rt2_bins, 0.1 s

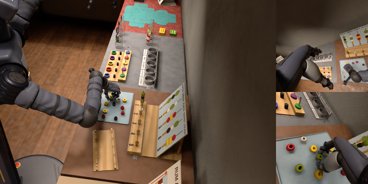R 551 48 890, 0 0 -100, 98 22 0, 21, tips 15 28 124, 24 64 126, 6 65 125, -10 40 66, -22 39 59. L 491 54 1453, 0 0 -100, -100 0 0, 96, tips 15 12 123, 21 -106 124, 4 -106 125, -13 -107 122, -28 -104 102. Base. Camera 195 -1145 1977, 31 71 -64, 94 -33 9

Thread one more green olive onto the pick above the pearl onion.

0 128 128 127 128 128 128 221 128 129 128 128 126 128 128 127 128 128 128 128 128 128 128 128 128 128 128 128 128 0 128 128 128 128 128 128 128 128 128 128 128 128 128 128 128 128 128 128
